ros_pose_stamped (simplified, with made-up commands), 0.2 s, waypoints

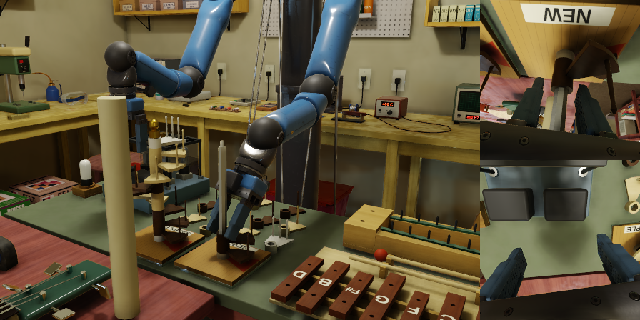R 609 -188 185, 0 0 -100, 0 100 0, 94. L 737 179 76, 58 -15 -80, 25 97 0, 43. Camera 1472 629 461, -84 -47 -26, -49 87 0
right_pose: {position: {x: 0.6094, y: -0.1877, z: 0.1854}, orientation: {x: 0.000, y: 1.000, z: 0.000, w: 0.000}}
right_gripper: {position: 0.0940}
left_pose: {position: {x: 0.7368, y: 0.1790, z: 0.0757}, orientation: {x: 0.120, y: 0.942, z: -0.038, w: 0.312}}
left_gripper: {position: 0.0428}

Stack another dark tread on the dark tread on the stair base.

right_pose: {position: {x: 0.6098, y: -0.1878, z: 0.1849}, orientation: {x: 0.000, y: 1.000, z: 0.000, w: 0.000}}
left_pose: {position: {x: 0.7383, y: 0.1786, z: 0.0760}, orientation: {x: 0.120, y: 0.943, z: -0.037, w: 0.307}}
